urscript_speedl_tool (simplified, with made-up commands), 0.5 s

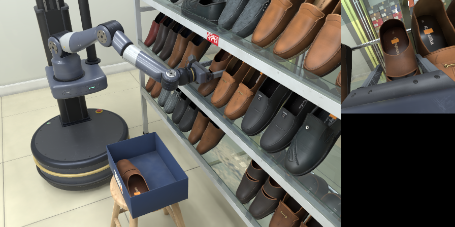R 192 555 1214, 91 -5 41, 41 1 -91, 95. Camera 1389, -1 54 84, 100 2 0

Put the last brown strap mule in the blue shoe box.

speedl(in_tool([0.000, -0.001, 0.001, 0.01, 0.00, 0.00]), a=5)
rq_move(133)
